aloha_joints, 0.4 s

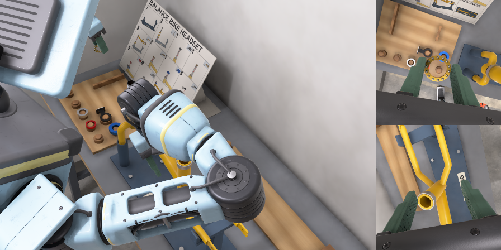R joints 135 45 -97 133 -85 101 16, 382 -219 335, 18 -27 -95, -92 31 -26, 65. L joints 108 47 -65 106 -102 97 45, 547 237 352, 31 -6 -95, -18 -98 0, 37. Torso joints 426. Base. Camera -160 -758 1276, 51 46 -73, 68 -73 2
[1.883, 0.820, -1.141, 1.845, -1.788, 1.701, 0.779, 0.34, 2.354, 0.787, -1.686, 2.328, -1.492, 1.770, 0.283, 0.59, 0.426, 0.000, 0.000, 0.000]

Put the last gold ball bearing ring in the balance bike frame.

[1.947, 0.645, -1.165, 1.853, -1.758, 1.738, 0.854, 0.00, 2.354, 0.788, -1.686, 2.329, -1.492, 1.770, 0.283, 0.59, 0.426, 0.000, 0.000, 0.000]
